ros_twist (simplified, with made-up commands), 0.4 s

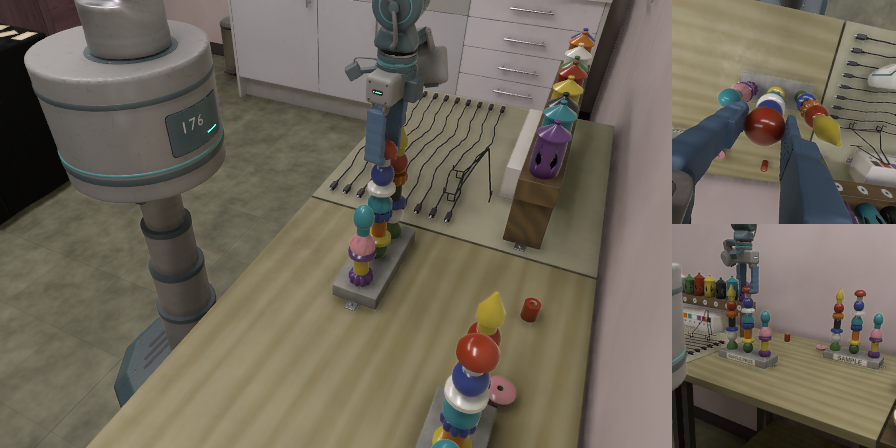R 551 62 274, -1 0 -100, 9 100 0, 44. Base. Camera 829 -688 731, -36 69 -62, 89 46 0

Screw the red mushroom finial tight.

twist: {linear: {x: 0.043, y: -0.024, z: -0.001}, angular: {x: 0.00, y: -0.01, z: -2.05}}
gripper: {position: 0.034}
cmd_vel: {linear: {x: 0.000, y: 0.000}, angular: {z: 0.000}}
